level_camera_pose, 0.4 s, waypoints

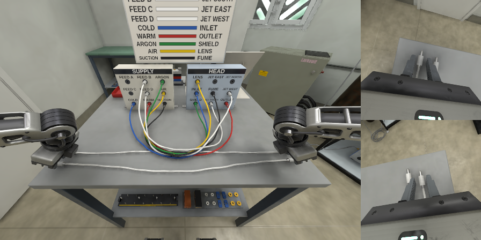R 401 373 242, 57 82 2, 4 0 -100, 28. L -422 372 226, -57 82 1, 1 0 100, 28. Base. Head 0 40. Camera 403, 0 64 76, 100 0 0
R600593310557582502504500400028 L394593307443582501501500600028 B500500500 E500500

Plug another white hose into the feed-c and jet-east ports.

R600597310557582502503500400028 L394597307443582501501500600028
